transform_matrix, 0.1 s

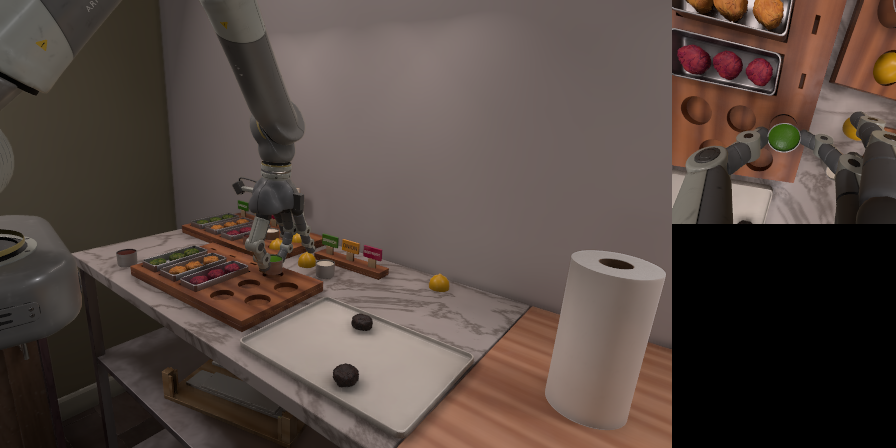R 548 115 62, 0 7 -100, 93 36 3, 36, tips 0 -31 175, 30 95 176, 0 28 178, -30 102 174. Base. Camera 85 -621 392, 63 73 -28, 76 -65 3
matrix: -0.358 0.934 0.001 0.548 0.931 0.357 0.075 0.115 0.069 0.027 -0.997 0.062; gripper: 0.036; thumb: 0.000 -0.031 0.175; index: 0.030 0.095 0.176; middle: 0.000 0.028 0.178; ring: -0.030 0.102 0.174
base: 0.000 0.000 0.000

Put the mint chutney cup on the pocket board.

matrix: -0.357 0.934 -0.018 0.549 0.926 0.356 0.127 0.113 0.125 0.028 -0.992 0.057; gripper: 0.021; thumb: 0.000 -0.004 0.165; middle: 0.000 -0.011 0.160; ring: -0.030 0.108 0.170
